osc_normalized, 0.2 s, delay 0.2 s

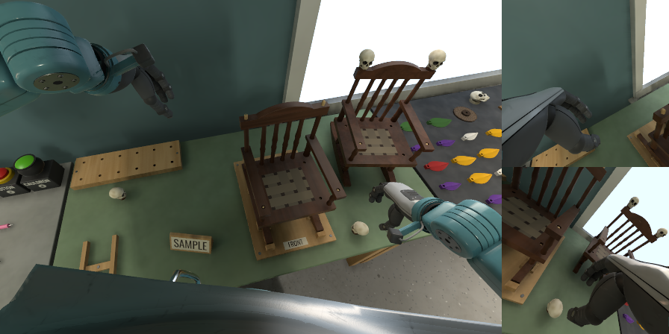R 365 -283 915, 1 1 -100, 100 7 1, 55, tips 15 12 124, 24 82 125, 6 82 125. L 445 216 1142, 12 -32 -94, -93 -36 0, 34, tips 15 -23 124, 24 -71 126, 7 -71 125. Base. Camera 106 8 1460, 55 6 -84, 11 -99 0

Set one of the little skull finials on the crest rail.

[-0.046, -0.028, -0.060, -0.007, 0.002, -0.228, -0.16, 0.000, 0.000, 0.000, 0.000, 0.000, 0.000, 0.000, 0.000, 0.000, 0.000, 0.000, 0.000, 0.000, 0.000, 0.000, 0.30, 0.000, 0.000, 0.000, 0.000, 0.000, 0.000, 0.000, 0.000, 0.000, 0.000, 0.000, 0.000]
